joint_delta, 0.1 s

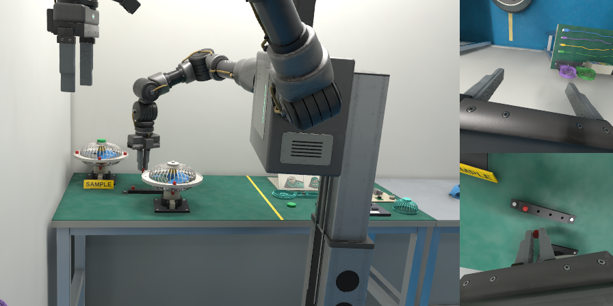R joints 100 61 -125 91 -64 4 -6, 481 -516 908, 1 0 -100, -82 -58 0, 11. L joints -30 147 39 89 -84 47 126, 498 391 1292, 0 0 -100, 0 100 0, 110. Torso joints 790. Base. Camera 300 1204 1368, -8 -97 -22, -100 6 7

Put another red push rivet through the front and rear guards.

R544495532590437497357489 L499498501502501498502500 T501 B500500500
